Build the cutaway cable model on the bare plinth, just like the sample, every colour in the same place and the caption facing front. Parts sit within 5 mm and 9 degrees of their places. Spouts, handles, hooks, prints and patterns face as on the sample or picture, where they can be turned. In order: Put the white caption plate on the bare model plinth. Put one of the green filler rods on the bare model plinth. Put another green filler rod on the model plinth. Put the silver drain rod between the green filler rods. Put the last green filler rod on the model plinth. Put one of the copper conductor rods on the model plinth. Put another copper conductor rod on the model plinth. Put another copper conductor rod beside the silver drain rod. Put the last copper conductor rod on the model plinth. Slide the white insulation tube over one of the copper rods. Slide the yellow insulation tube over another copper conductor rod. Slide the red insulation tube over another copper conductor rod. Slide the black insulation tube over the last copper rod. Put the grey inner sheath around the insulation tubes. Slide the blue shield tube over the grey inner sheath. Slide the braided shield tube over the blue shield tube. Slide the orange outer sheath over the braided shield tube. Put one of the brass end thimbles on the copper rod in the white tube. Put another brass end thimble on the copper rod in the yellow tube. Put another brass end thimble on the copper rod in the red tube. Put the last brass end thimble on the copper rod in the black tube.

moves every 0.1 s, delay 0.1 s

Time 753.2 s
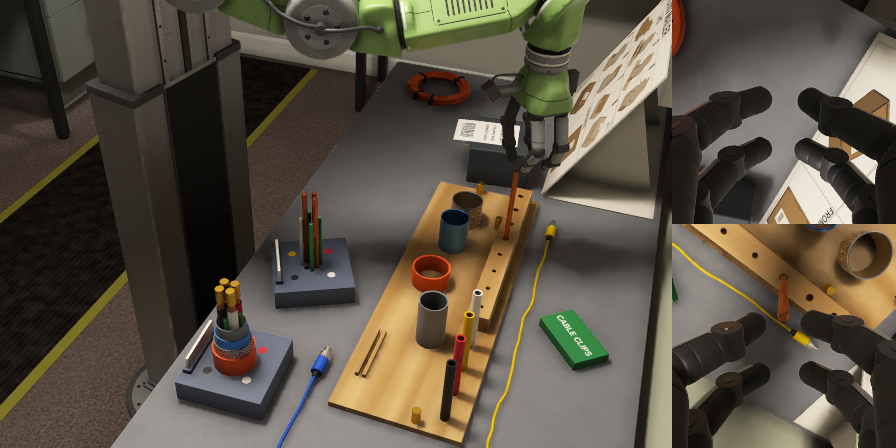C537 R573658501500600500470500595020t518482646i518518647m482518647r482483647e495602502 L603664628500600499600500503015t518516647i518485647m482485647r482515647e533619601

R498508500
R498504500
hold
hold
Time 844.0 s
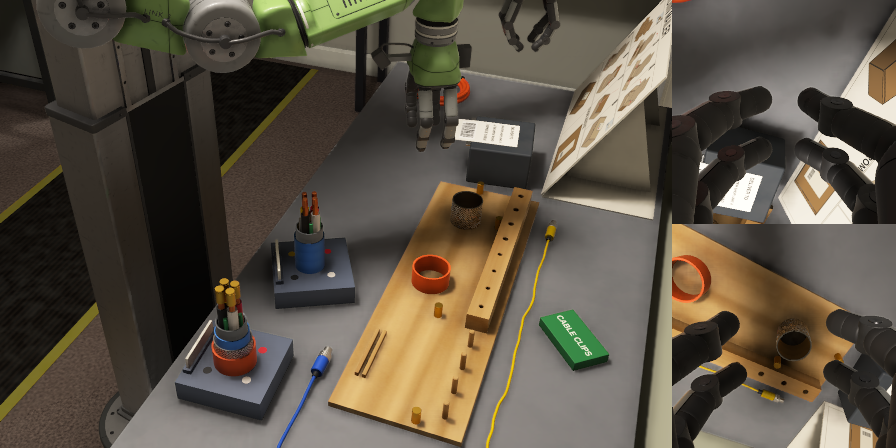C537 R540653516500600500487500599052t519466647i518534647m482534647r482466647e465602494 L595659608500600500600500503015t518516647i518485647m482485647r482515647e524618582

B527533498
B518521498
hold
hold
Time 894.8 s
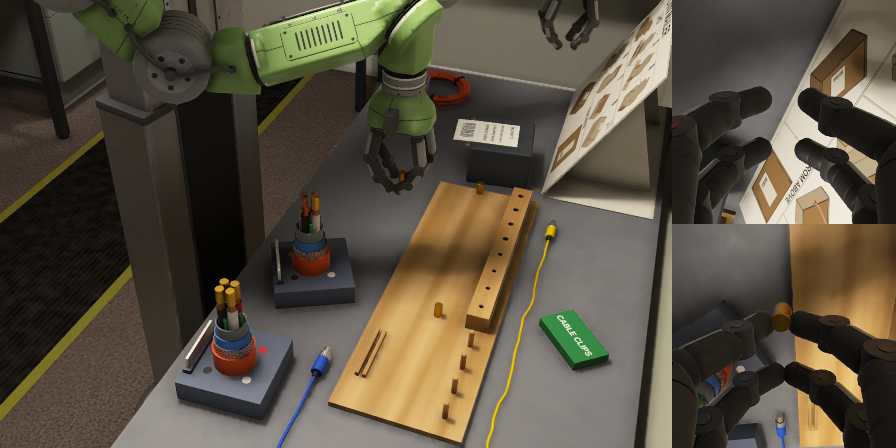C537 R524663496500600500592500460007t519487647i518511647m482506646r482493646e448611490 L611659612500600500600500502015t518516647i518485647m482485647r482515647e542619587

R484491492500481500500e488499500
R484492492500481500500e488499500
R484492492500481501500e488500500
R483492492499481501500
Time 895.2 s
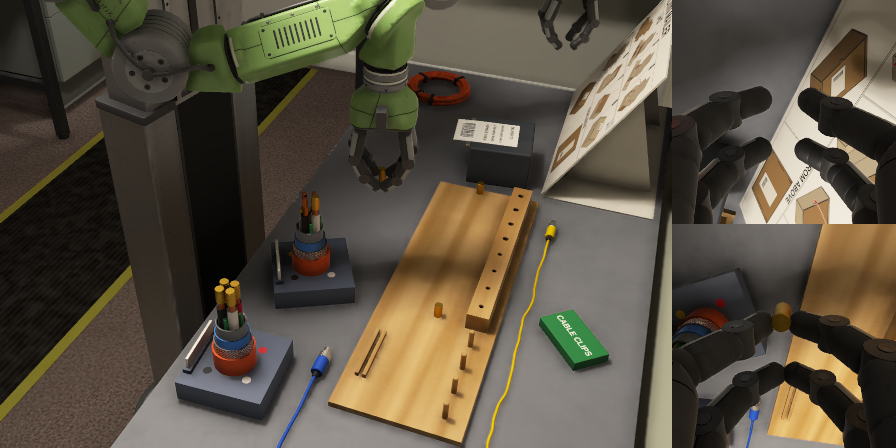C537 R518659492501600500599499487007t519487647i518511647m482506646r482493646e441611489 L611659612500600500600500502015t518516647i518485647m482485647r482515647e542619587

R484491493499481500500
R484492493500481500500
R483492493500481501500
R483492493500481501500
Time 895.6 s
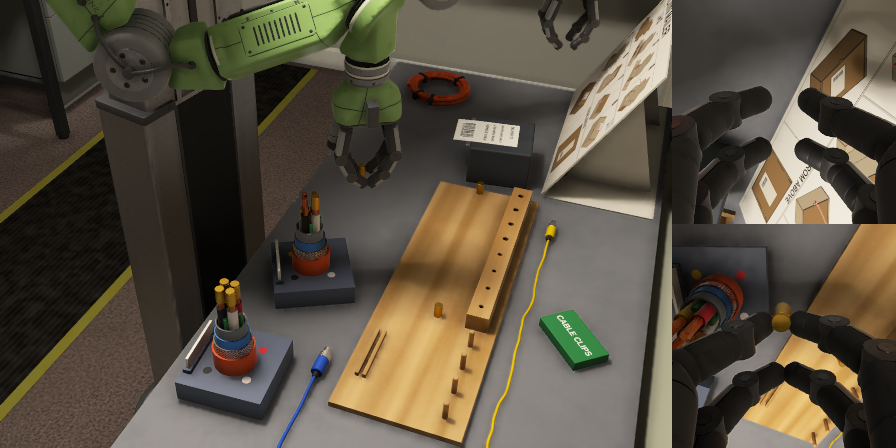C537 R511656489501600500599499515007t519487647i518511647m482506646r482493646e436610490 L611659612500600500600500502015t518516647i518485647m482485647r482515647e542619587

R484491493500481500500
R484492493500481500500
R483493494500480500500
R483494494500480500500
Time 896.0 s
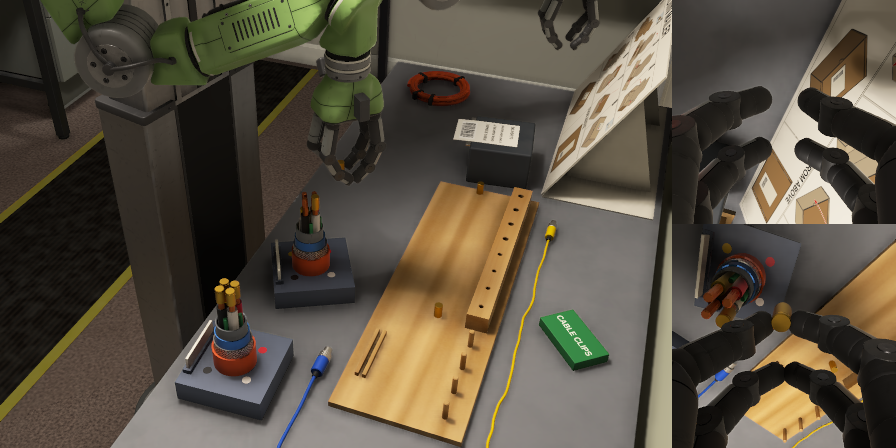C537 R505652487500600500591500542007t519487647i518511647m482506646r482493646e430610491 L611659612500600500600500502015t518516647i518485647m482485647r482515647e542619587

R483495494500481501500
R484498495500482501500
R485500495500484500500
R487503496500487500500
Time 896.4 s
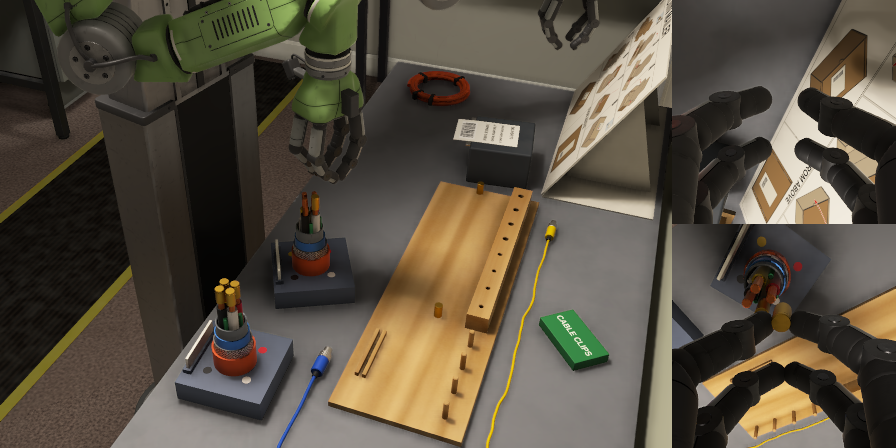C537 R498650484500600500573500568007t519487647i518511647m482506646r482493646e425609492 L611659612500600500600500502015t518516647i518485647m482485647r482515647e542619587

R490506497500489500500
R493506498500492500500
R495504498500496500500e498506501 Le500499500
R496502499
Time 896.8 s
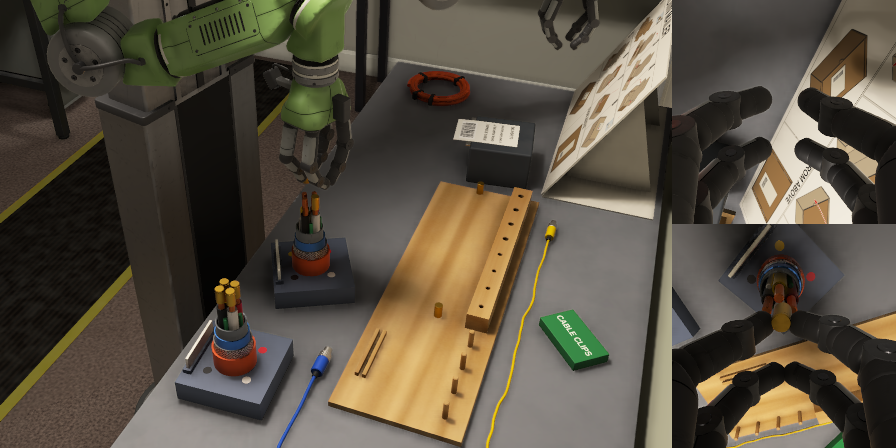C537 R494652483500600500563500578007t519487647i518511647m482506646r482493646e421611493 L611659612500600500600500502015t518516647i518485647m482485647r482515647e542619587

R498502499500499500500
hold
hold
hold
R498503500
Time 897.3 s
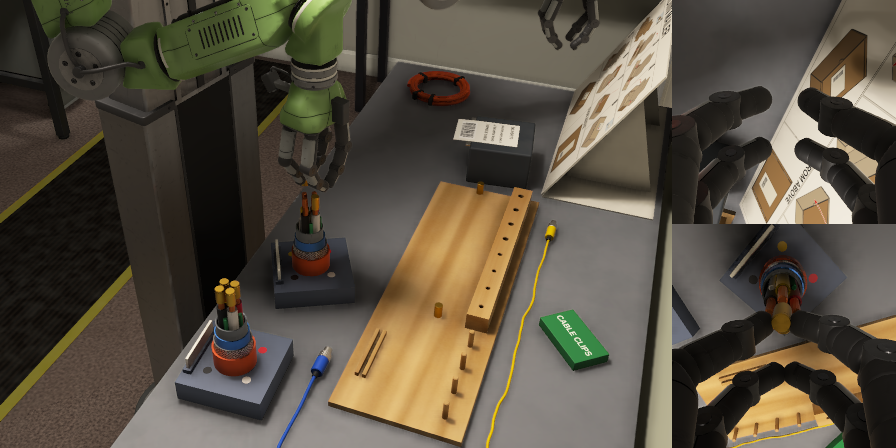C537 R494653483500600500562500579007t519487647i518511647m482506646r482493646e421612494 L611659612500600500600500502015t518516647i518485647m482485647r482515647e542619587

R498507500
R498508500
R498507500499500500500
R498507500
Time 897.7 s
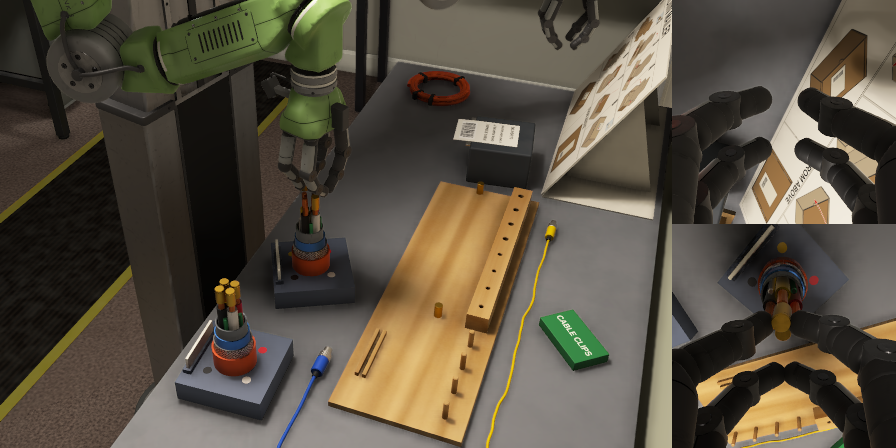C537 R494656483500600500562500578007t519487647i518511647m482506646r482493646e420613494 L611659612500600500600500502015t518516647i518485647m482485647r482515647e542619587

R499506500
R498506500
R497505501
R497505501
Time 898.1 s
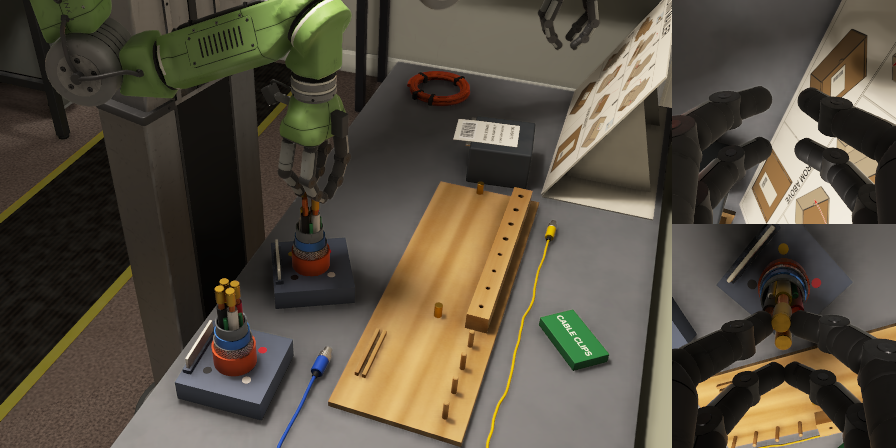C537 R494659483500600499562501579007t519487647i518511647m482506646r482493646e420614493 L611659612500600500600500502015t518516647i518485647m482485647r482515647e542619587

R497506500
R498506500
R499505500
R499503499
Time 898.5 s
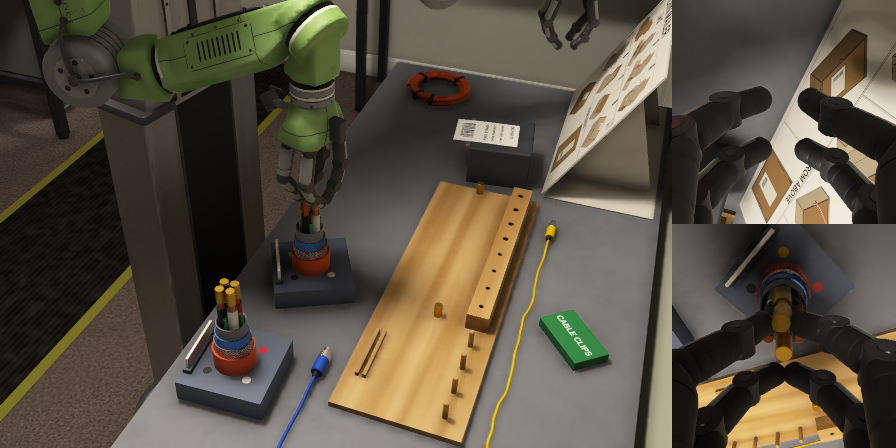C537 R493661484500600499562501579007t519487647i518511647m482506646r482493646e419615493 L611659612500600500600500502015t518516647i518485647m482485647r482515647e542619587

hold
hold
hold
Rt500503499i500497499m500498499r500502499
Rt500499500i500499500m500499500r500501500
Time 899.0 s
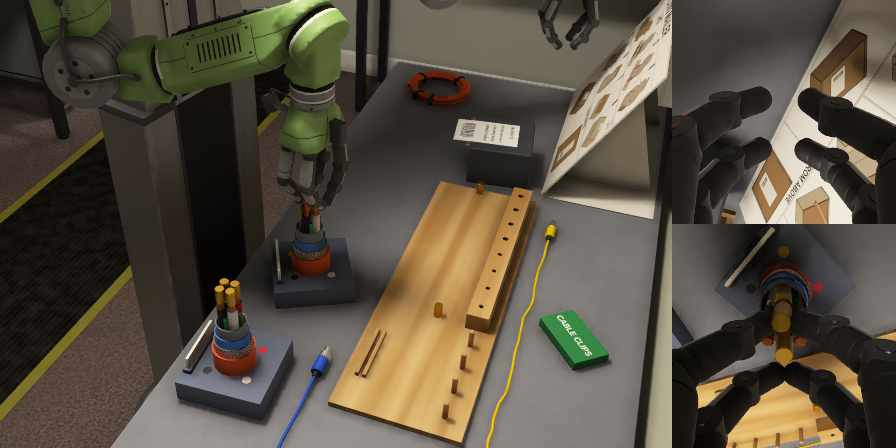C537 R493662483500600499562501579007t519487647i518511647m482506646r482493646e419615493 L611659612500600500600500502015t518516647i518485647m482485647r482515647e542619587

Ri500501500m500501500r500499500
Rt500498500i500502500m500502500r500498500
Rt500498500i500503500m500503500r500497500
Rt500497500i500503500m500503500r500497500
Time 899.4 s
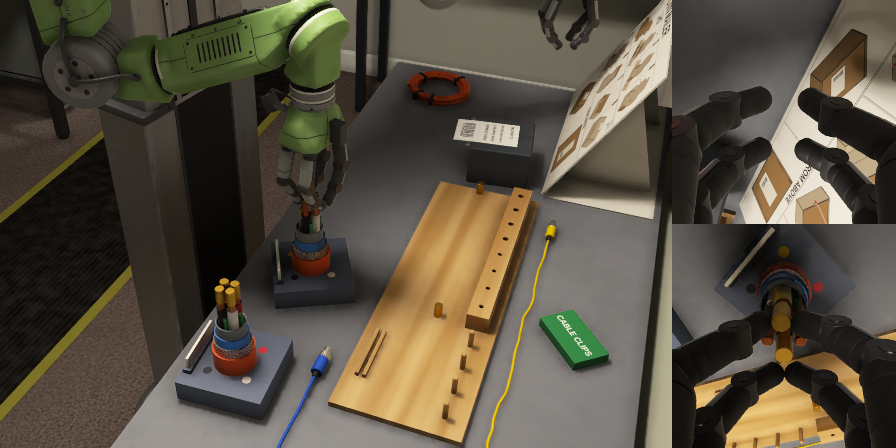C537 R493662483500600499562501579011t519485647i518512647m482508646r482492646e419615493 L611659612500600500600500502015t518516647i518485647m482485647r482515647e542619587

Rt500493499i500508499m500511500r500489500
Rt500495499
Rt500497499m500509500
Ri500502500
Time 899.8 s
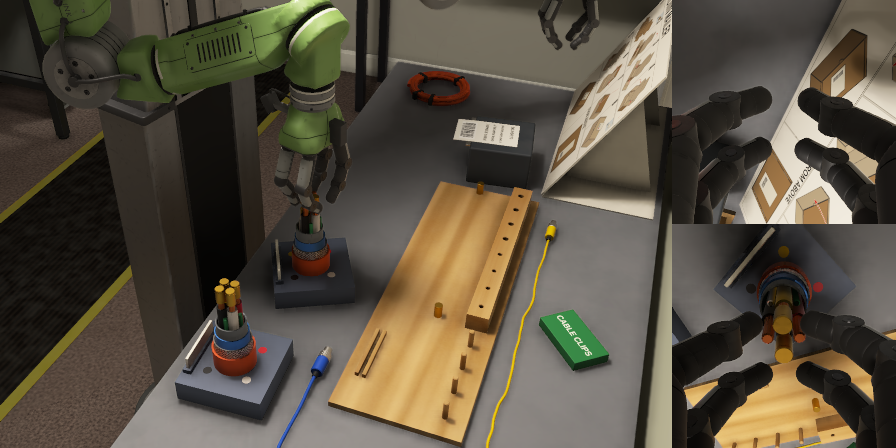C537 R493662483500600499562501579024t519479647i518519646m482517646r482483646e418615493 L611659612500600500600500502015t518516647i518485647m482485647r482515647e542619587

Rt500501500
Rr500499500
R499497500
R499493500
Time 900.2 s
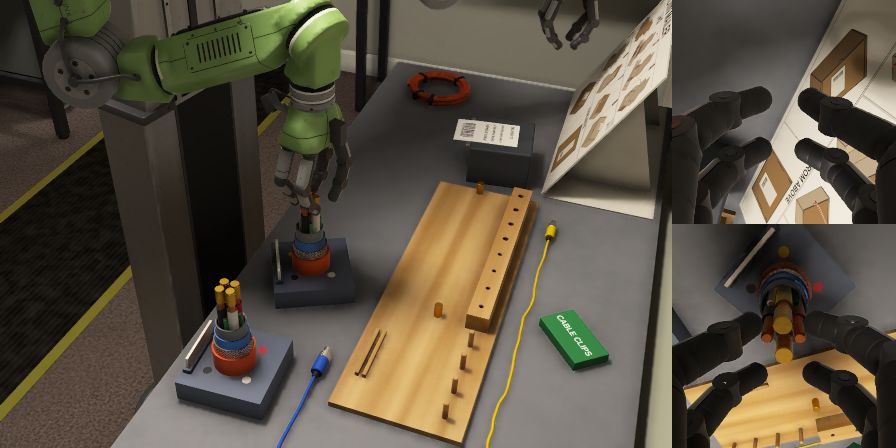C537 R493662483500600499562501579024t519480647i518520646m482520646r482480646e418615493 L611659612500600500600500502015t518516647i518485647m482485647r482515647e542619587

R500487501
R501481502500501500500
R507480506500502500500
R515486511500504500500
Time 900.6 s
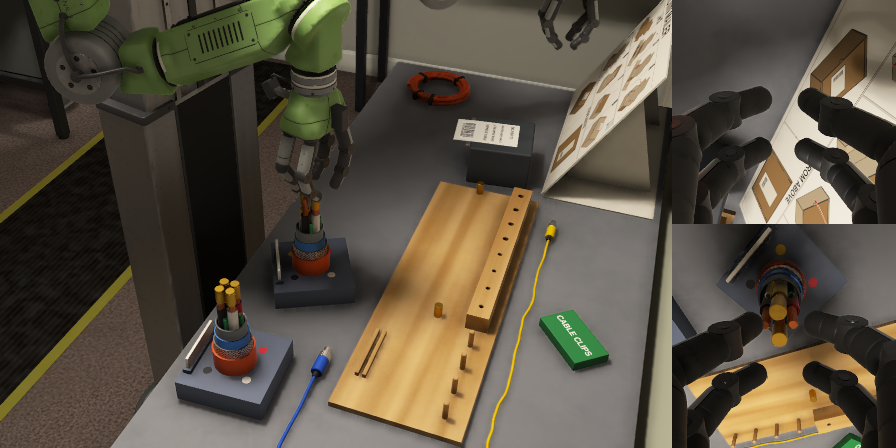C537 R494656484500600499562500578024t519480647i518520646m482520646r482480646e420613493 L611659612500600500600500502015t518516647i518485647m482485647r482515647e542619587

R523496517501506500500
R530506522501508500500
R535513525500509500500e535510494 Le500499500
R538516528500510499500
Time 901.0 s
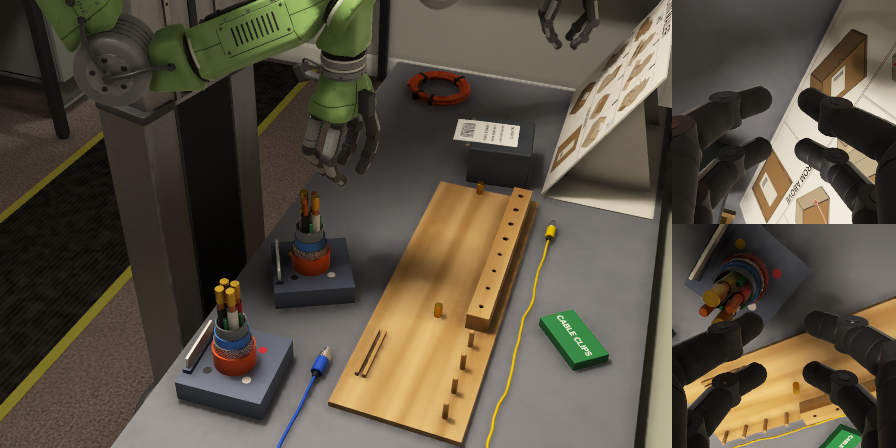C537 R503654491499600500568501573024t519480647i518520646m482520646r482480646e429612489 L611659612500600500600500502015t518516647i518485647m482485647r482515647e542619587

R540518529501510499500
R540519530501510499500
R540518530500511499500
R539518530500511499500
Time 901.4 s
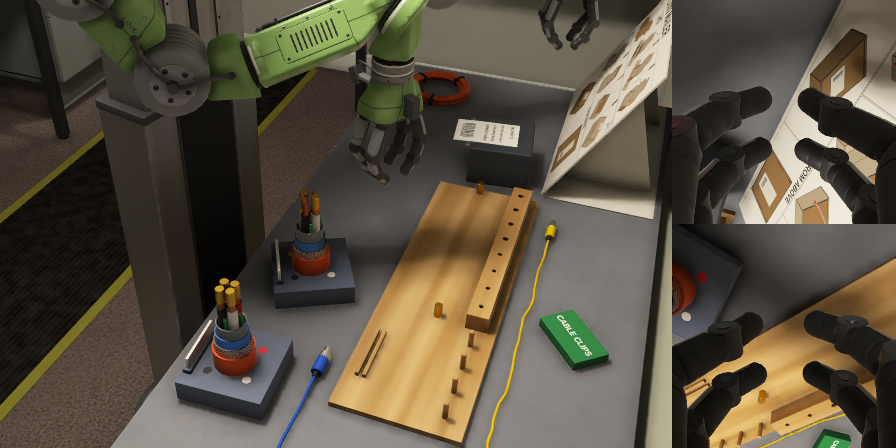C537 R522663505499600500579501561024t519480647i518520646m482520646r482480646e447616490 L611659612500600500600500502015t518516647i518485647m482485647r482515647e542619586

R539518530501510499500
R540518530501510498500
R540518529501510498500
R540518529501510499500
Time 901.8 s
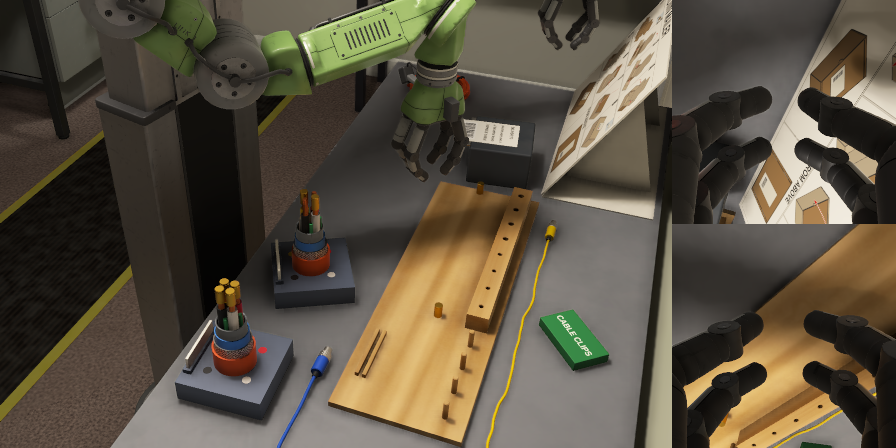C537 R539671517499600499588501548024t519480647i518520646m482520646r482480646e464616495 L611659612500600500600500502015t518516647i518485647m482485647r482515647e542619586

R540518529500510499500
R540518530500510498500
R537517528501510498500
R532517524501509498500
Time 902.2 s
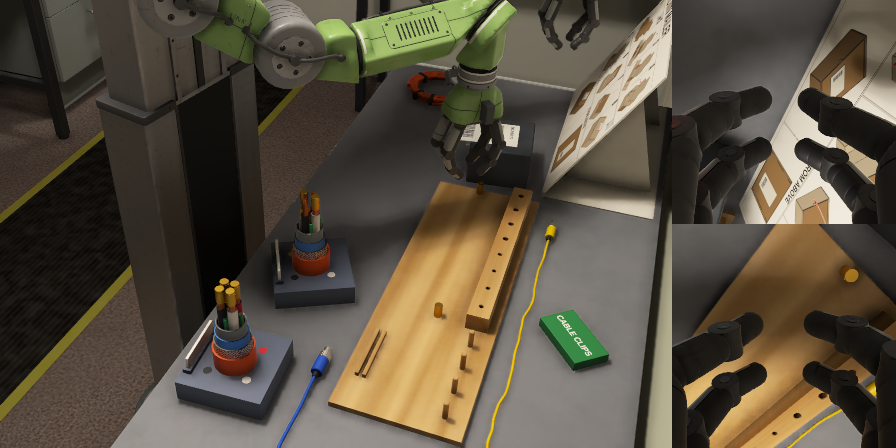C537 R556679530499600499594502535024t519480647i518520646m482520646r482480646e482613503 L611659612500600500600500502015t518516647i518485647m482485647r482515647e542619586

R523517517501506498500
R514518510501504499500
R506516504
R501510500
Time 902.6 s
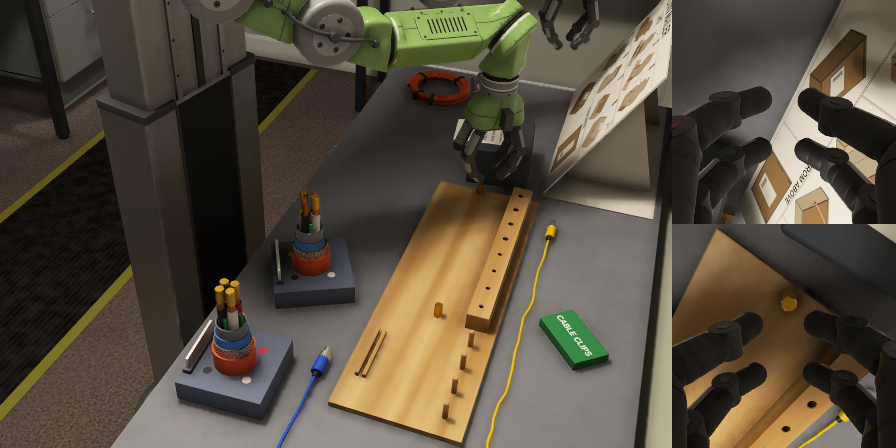C537 R566686537499600500596501526024t519480647i518520646m482520646r482480646e495607509 L611659612500600500600500502015t518516647i518485647m482485647r482515647e541619586

R499505499
R499501499500500499500
R499500500
hold
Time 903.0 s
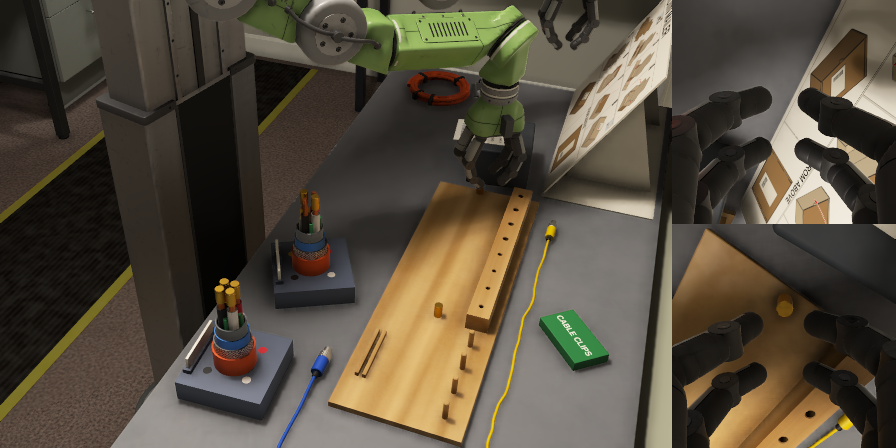C537 R566688537499600500596501526024t519480647i518520646m482520646r482480646e496607509 L611659612500600500600500502015t518516647i518485647m482485647r482515647e541619586

hold
R499504499
R498509499500500499500
R498512500
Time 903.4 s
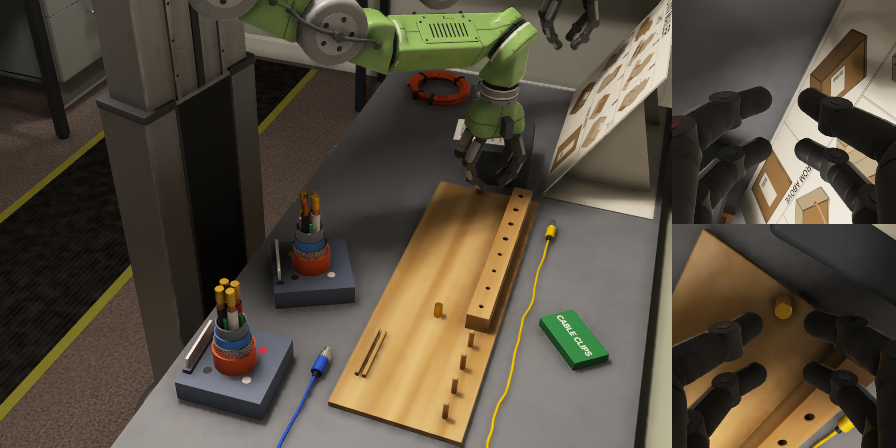C537 R566690537499600500596501526024t519480647i518520646m482520646r482480646e496607509 L611659612500600500600500502015t518516647i518485647m482485647r482515647e542619586

R499513501
R499511500
R498508500
R499503500
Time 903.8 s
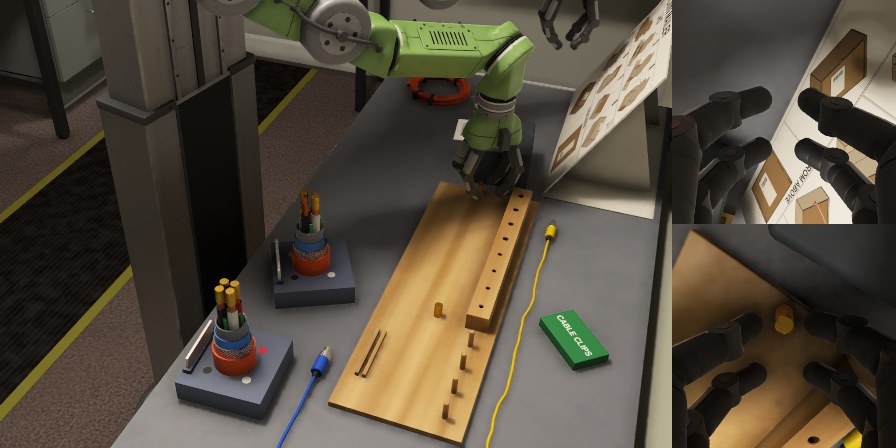C537 R566695537500600500596500526024t519480647i518520646m482520646r482480646e497607510 L611659612500600500600500502015t518516647i518485647m482485647r482515647e541619586

hold
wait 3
Rt500505500i500496500m500495500r500505500
hold
Rt500505500i500496500
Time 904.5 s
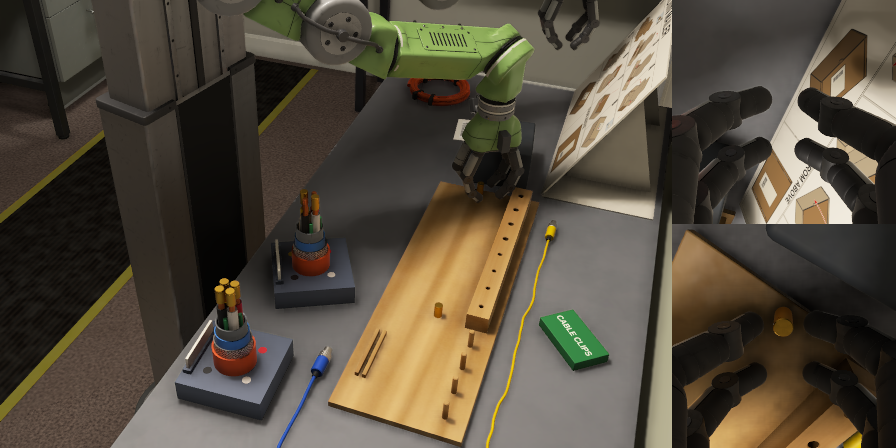C537 R566695537500600500596500526022t519481647i518520646m482519646r482481646e498607510 L611659612500600500600500502015t518516647i518485647m482485647r482515647e541619586

Rt500505500i500496500m500495500r500505500
Rt500505500i500496500m500495500r500505500
Rt500505500i500496500m500495500
Rt500505500i500495500m500495500r500505500
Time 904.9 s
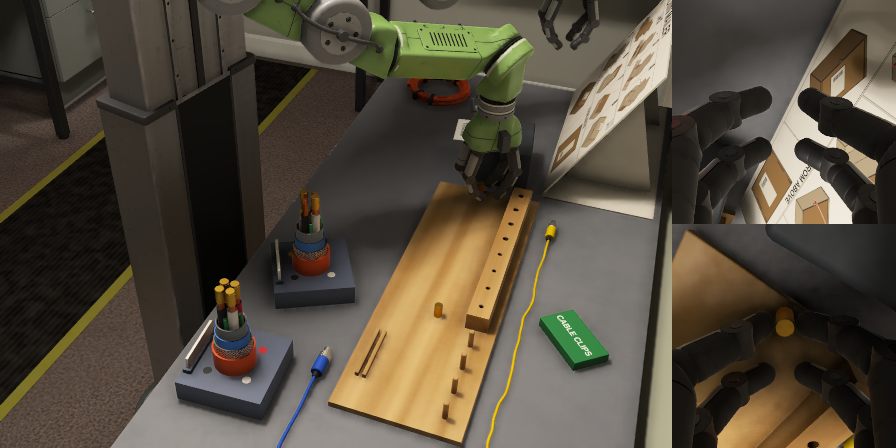C537 R566696537500600500596500526011t519488647i518515646m482513647r482487647e498607510 L611659612500600500600500502015t518516647i518485647m482485647r482515647e541619586

Rt500499500i500501500m500495500r500505500
Rm500495500r500505500
Rt500499499i500500499m500495500r500505500
Rt500505498i500494498m500497498r500503498
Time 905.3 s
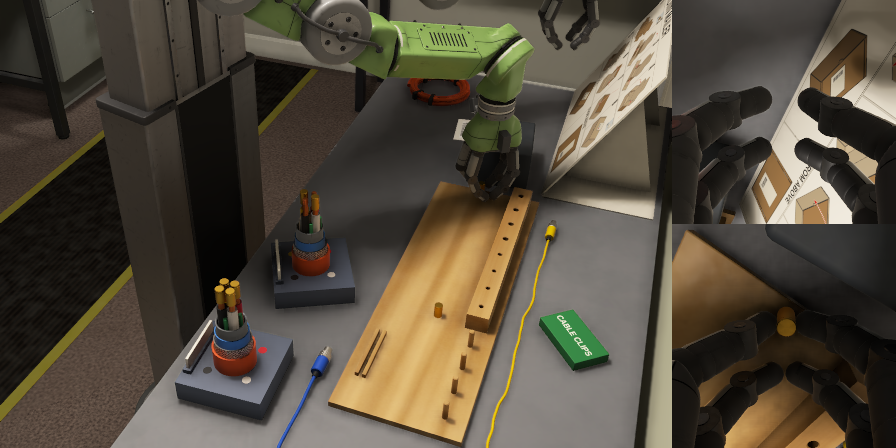C537 R566695537500600500596500526011t519488647i518515647m482508647r482492647e498607510 L611659612500600500600500502015t518516647i518485647m482485647r482515647e541619586

Rt500506499i500492498m500496498r500504498
R499497500i500493498
R499494500
R497488498500499500500t500505498
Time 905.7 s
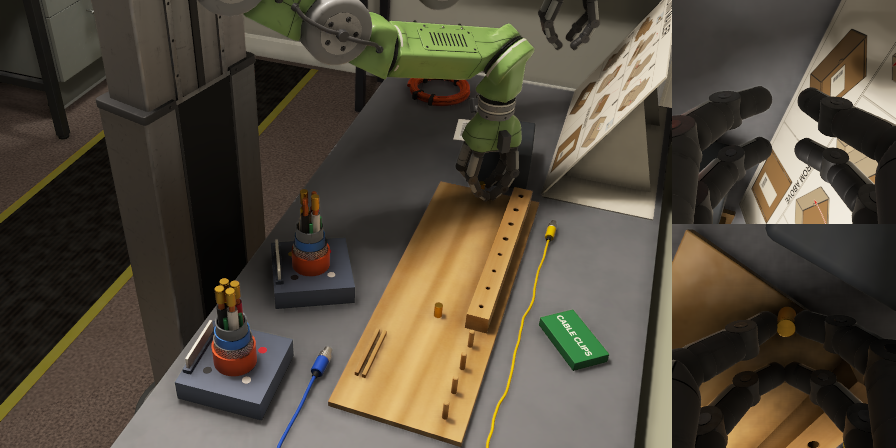C537 R566695537500600500596500526008t519490647i518514647m482507646r482493646e498607510 L611659612500600500600500502015t518516647i518485647m482485647r482515647e541619586

R495481497500497500500
R492478494500493500500
R488481491500489500500
R484484488500486500500e483511491
